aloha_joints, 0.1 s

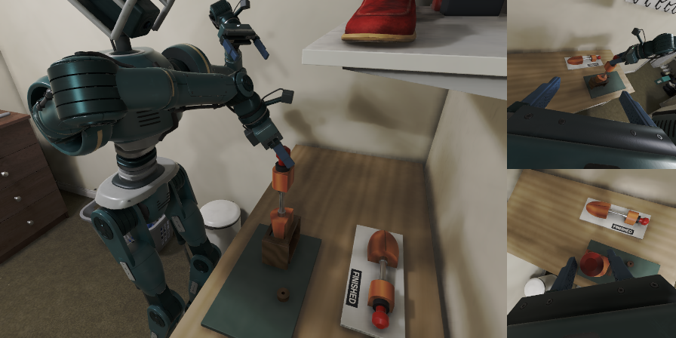R joints 115 24 -108 110 -99 55 56, 477 14 331, 44 31 -84, 59 -81 1, 56. L joints 2 72 73 144 -61 96 32, 257 285 509, 72 -41 -56, -44 -89 10, 110. Torso joints 480. Base. Camera 698 -606 686, -38 77 -51, 90 43 -3
[0.029, 1.251, 1.273, 2.505, -1.065, 1.672, 0.567, 1.00, 2.000, 0.416, -1.877, 1.919, -1.722, 0.964, 0.973, 0.51, 0.480, 0.000, 0.000, 0.000]

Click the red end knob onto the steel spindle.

[0.030, 1.251, 1.274, 2.505, -1.064, 1.673, 0.567, 1.00, 2.007, 0.422, -1.872, 1.926, -1.714, 0.969, 0.972, 0.51, 0.480, 0.000, 0.000, 0.000]
